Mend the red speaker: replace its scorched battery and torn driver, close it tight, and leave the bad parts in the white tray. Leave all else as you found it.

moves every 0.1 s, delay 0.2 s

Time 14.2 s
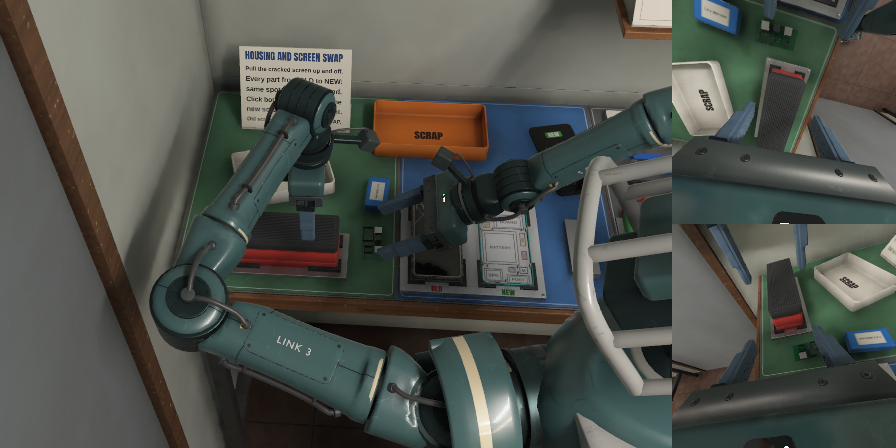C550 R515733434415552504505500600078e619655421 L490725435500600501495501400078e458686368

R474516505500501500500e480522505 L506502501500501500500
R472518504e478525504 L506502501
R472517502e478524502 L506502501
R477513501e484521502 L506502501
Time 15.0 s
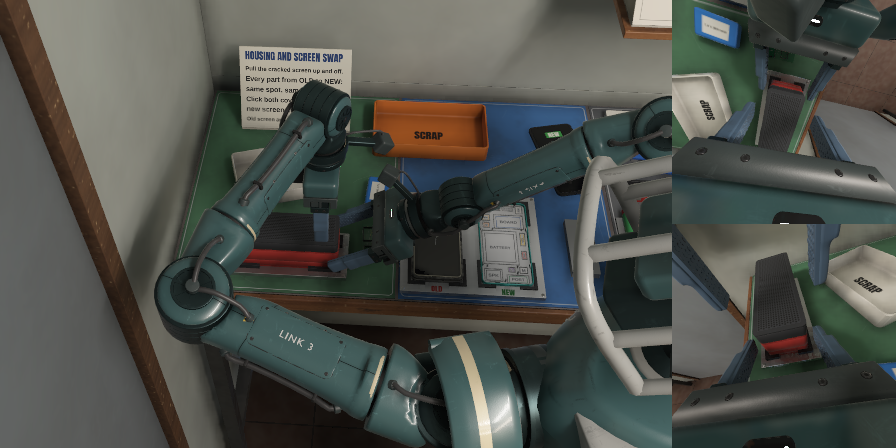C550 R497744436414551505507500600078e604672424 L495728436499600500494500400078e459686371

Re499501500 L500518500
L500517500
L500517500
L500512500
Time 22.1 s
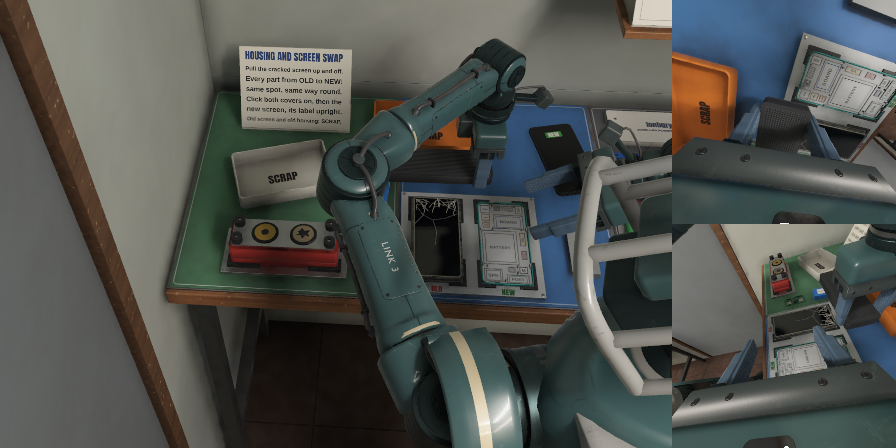C550 R570717431415552506507500600078e688666416 L562736470500600500497500400059e513684417

L537510519e551509506
L527515514500499500500
L514519508
L504520503
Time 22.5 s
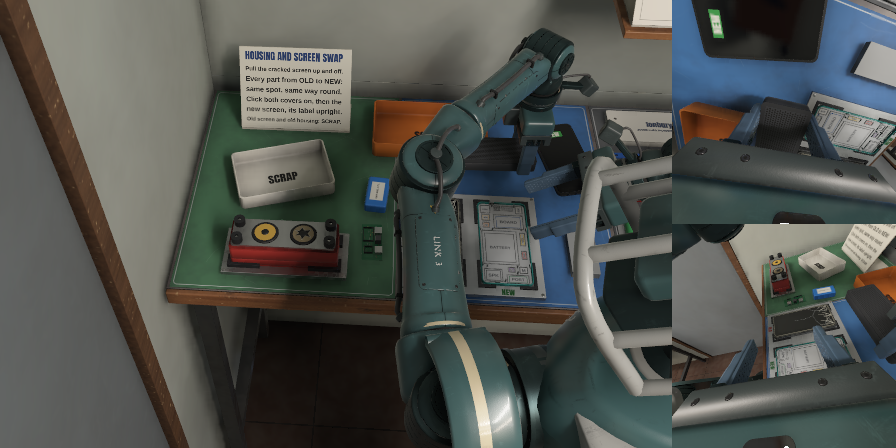C550 R570717431415552506507500600078e688666416 L580740478499600500498500400059e535688420

L499518501
L499514500
L500509500
L500505500
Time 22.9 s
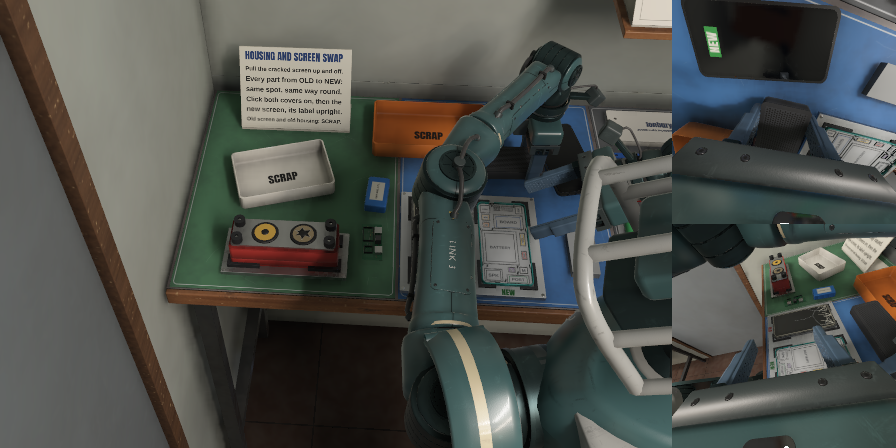C550 R570717431415552506507500600078e688666416 L582748479500600500499500400059e536692420

L500503500
hold
hold
hold
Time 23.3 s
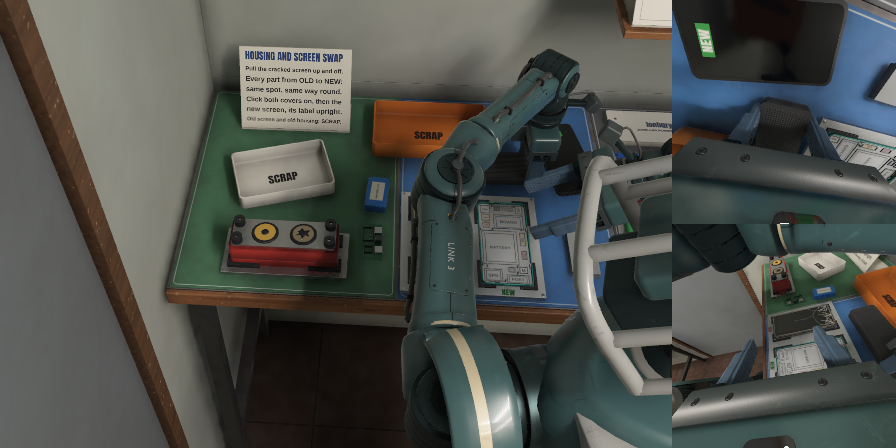C550 R570717431415552506507500600078e688666416 L582750479500600500499500400059e536693420

hold
L500499500
L500498499
hold
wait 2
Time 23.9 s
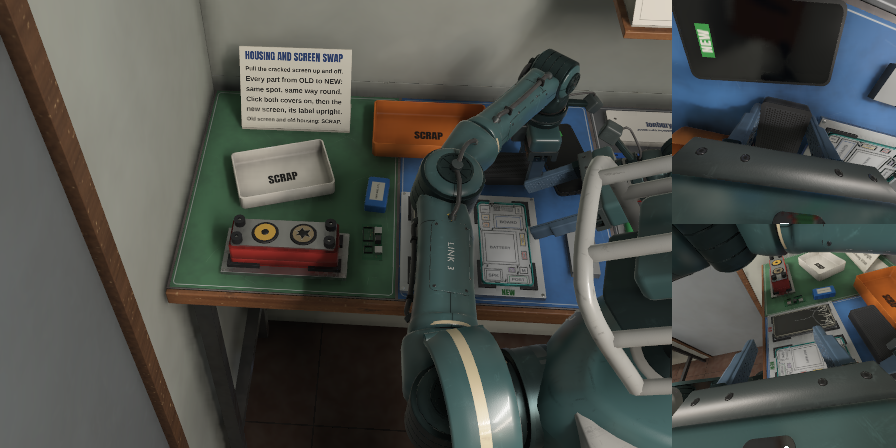C550 R570717431415552506507500600078e688666416 L582750479500600500499500400059e536693420

L499503500
L499507499
L500508499500500499500
L500506500500500499510
L500503500500500500509
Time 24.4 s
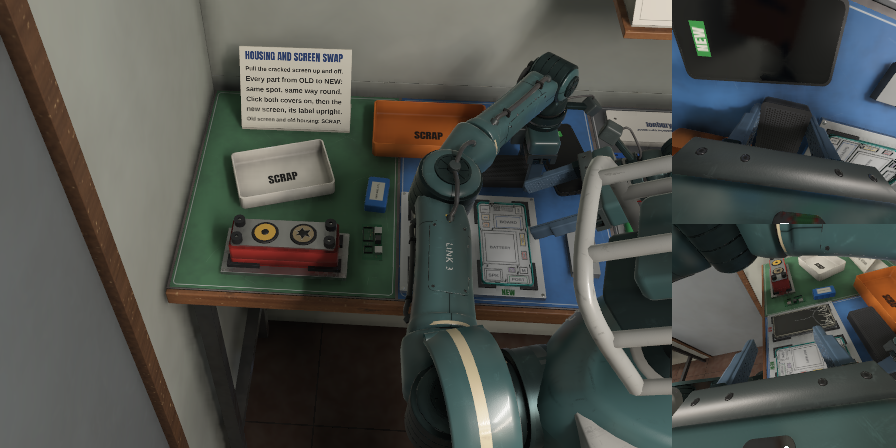C550 R570717431415552506507500600078e688666416 L582752479500600500499500400059e535694420

hold
hold
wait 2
L500498500
L500495500
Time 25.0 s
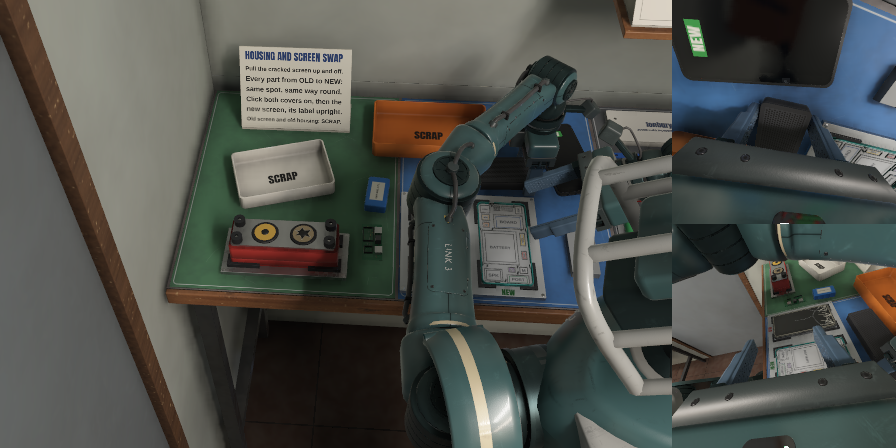C550 R570717431415552506507500600078e688666416 L582753479500600500499500400068e535695420

L500489500
L500484500
L500479500
L498476499500501500460e499484498
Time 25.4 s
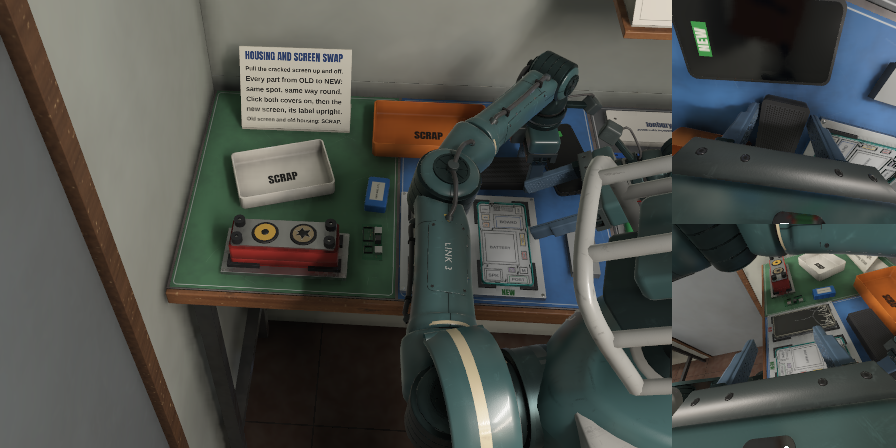C550 R570717431415552506507500600078e688666416 L582748479500600500499500400068e535693420

L486478496500504500460
L472481492500508500461
L459489488500512500500
L453495485500515500500
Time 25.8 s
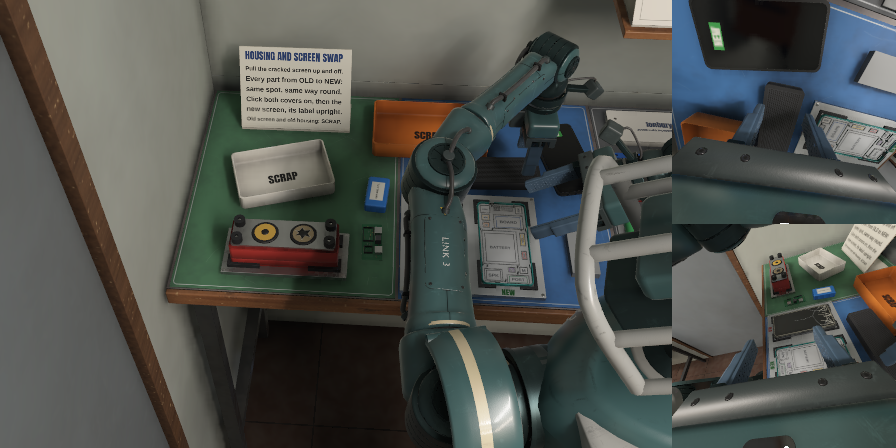C550 R570717431415552506507500600078e688666416 L576739477500600500493500400045e528686420

L450497484500516500500e445494486
L449497483500515500500
L449498483500515500500
R500499500 L449498484499516500500
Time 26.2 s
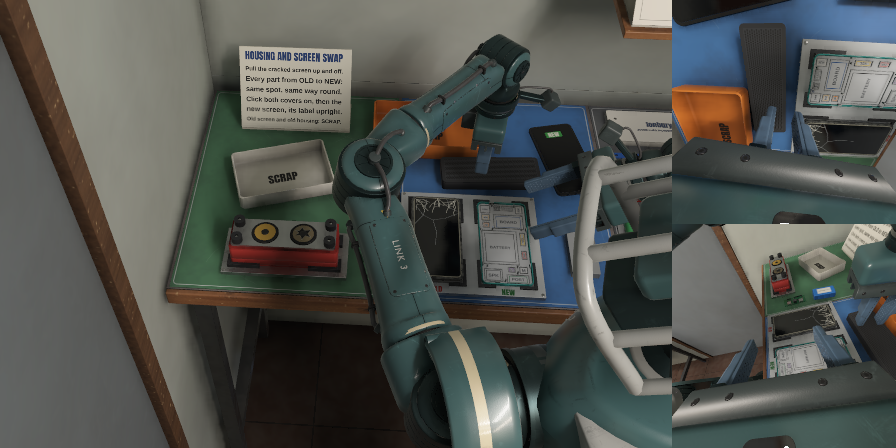C550 R570717431414551506507500600078e688666416 L555737470500600501470501405024e504684414

L449498484499516501500e460500477
L450498484500515501500e463498475
L450498484500515500500
L449498484499515500500
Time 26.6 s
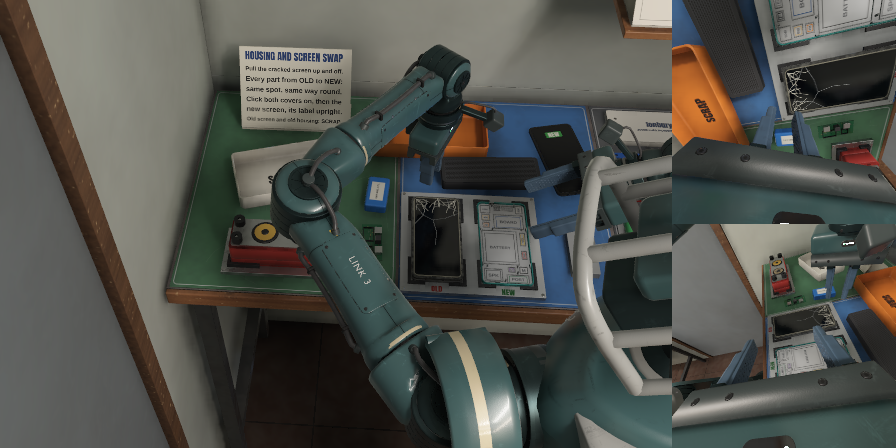C550 R570717431414551506507500600078e688666416 L532736464500600501449501414024e485684405

L449498484499515500500
L450498484500515501500
L450498484500515501500e476501471
L449498483499516500500e478501470
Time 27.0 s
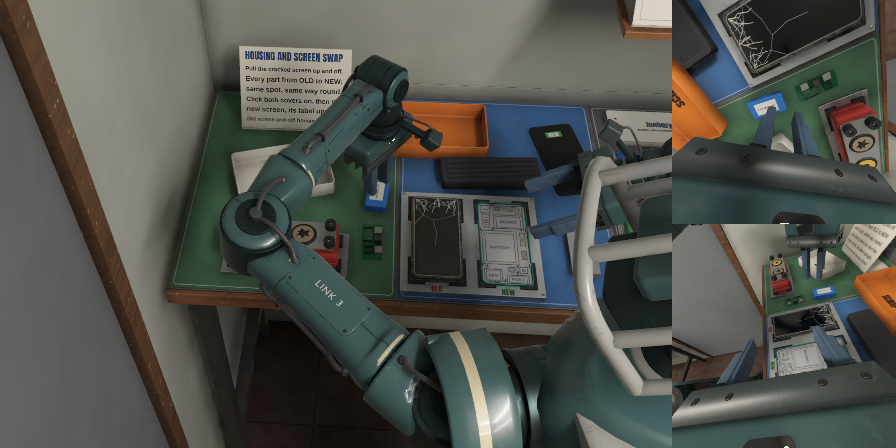C550 R570717431414552506507500600078e688666416 L510735457500600501430501428024e472687392

L449497484500516500500e480504470
L449498484500516501500e483505472
R500500500 L450498484500515501500e486504475
L450498484500515500500e488502476
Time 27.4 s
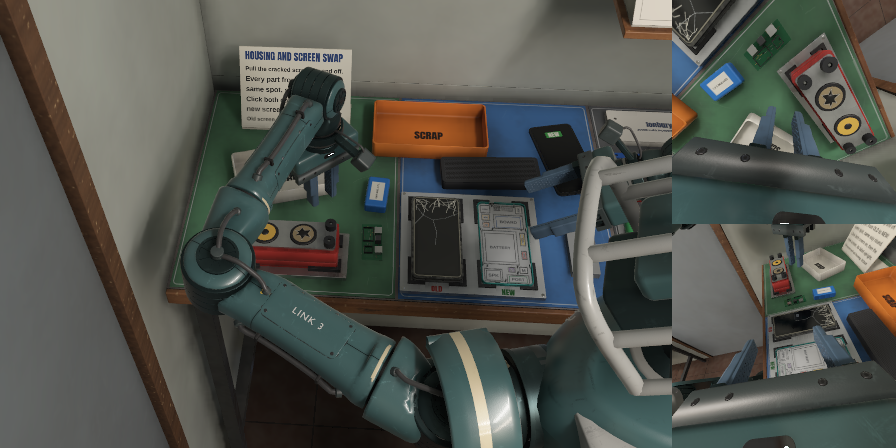C550 R570717431415552506507500600078e688666416 L488734450500600500415501447024e463688380

L451498484500515500500
L455498486500514501500
L467498490500510501500
L479499493499507500500
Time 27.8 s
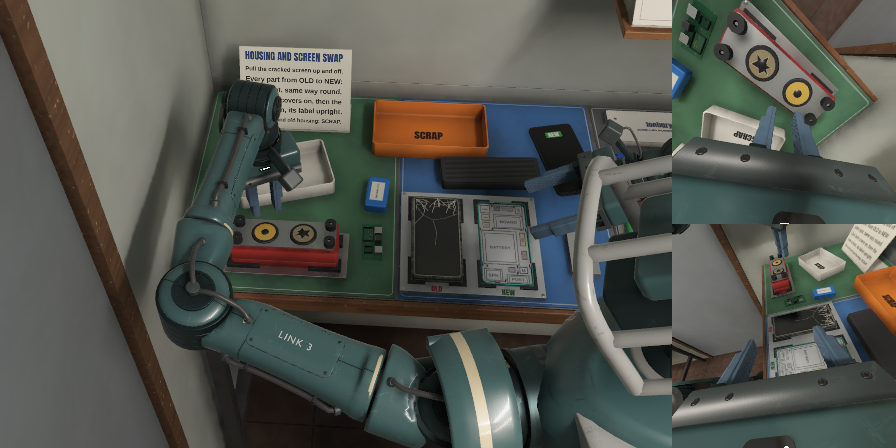C550 R570717431415552506507500600078e688666416 L467733443500600500406501466024e458690370

L490500497
hold
hold
hold
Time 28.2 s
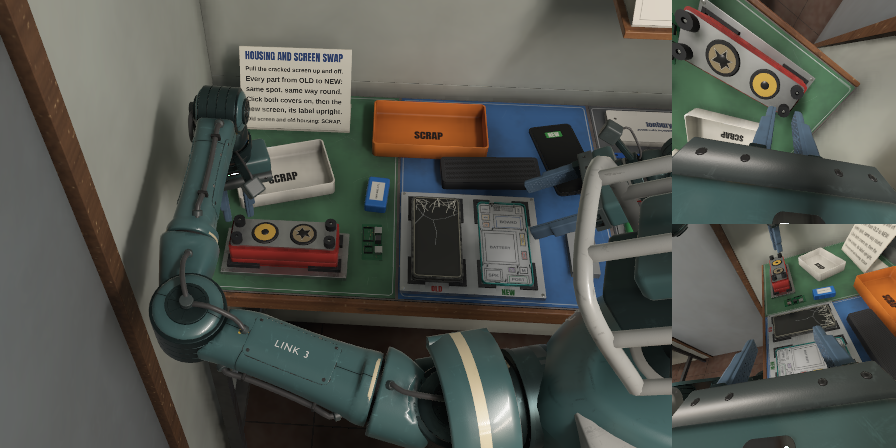C550 R570717431415552506507500600078e688666416 L461733442501600500404501472024e457690368

L500500500
L500502500
L500505501501499501500
L500508501
L500509501500499500500
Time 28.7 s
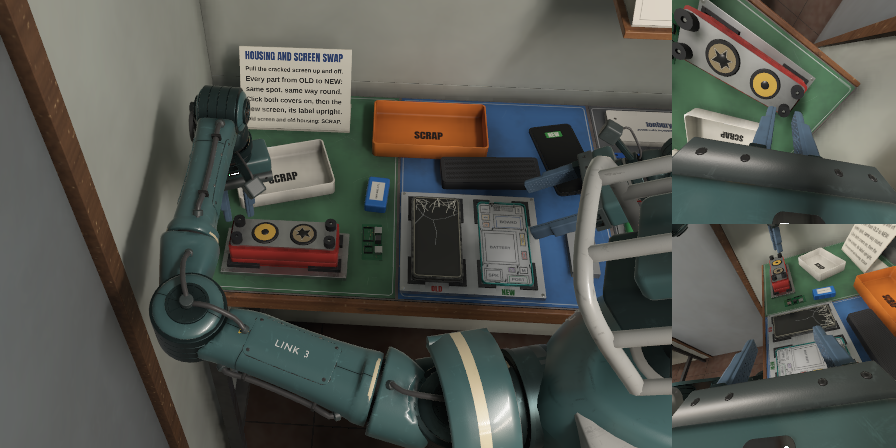C550 R570717431415552506507500600078e688666416 L461734442500600500404500472024e457691368

L500509500
L500507500
L500505500
hold
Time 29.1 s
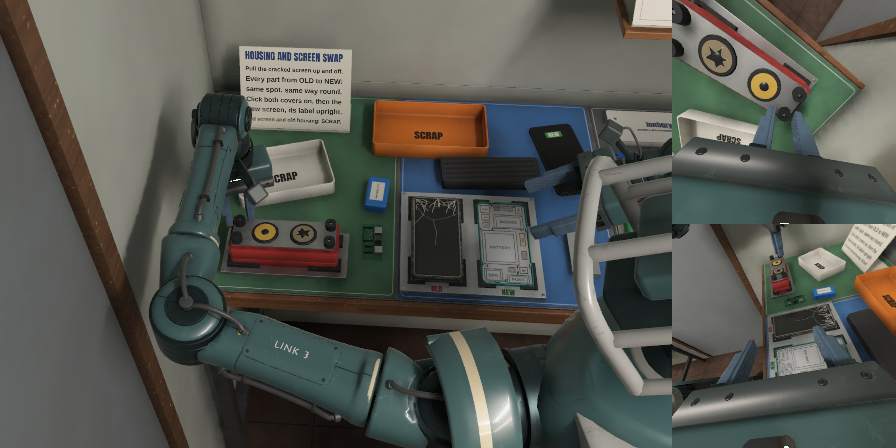C550 R570717431415552506507500600078e688666416 L461738442500600500404500471024e457692368

hold
L500500500500500500476
hold
hold
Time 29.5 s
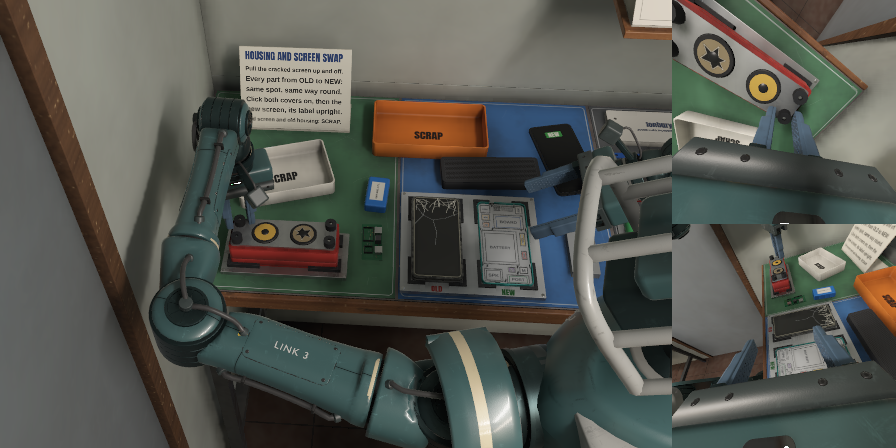C550 R570717431415552506507500600078e688666416 L461738442500600500404500471023e457692368

hold
hold
hold
L500500500500477500500
L500500500500454500500
